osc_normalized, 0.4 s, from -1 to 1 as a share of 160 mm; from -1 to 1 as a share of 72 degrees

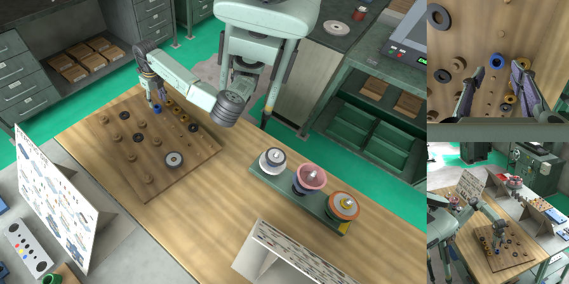R 464 -328 93, 0 1 -100, -95 31 0, 52. Base. Camera 1059 138 835, -54 -17 -82, -37 93 5

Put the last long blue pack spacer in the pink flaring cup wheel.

[-0.006, -0.042, -0.010, 0.000, 0.000, 0.000, 0.13, 0.000, 0.000, 0.000]
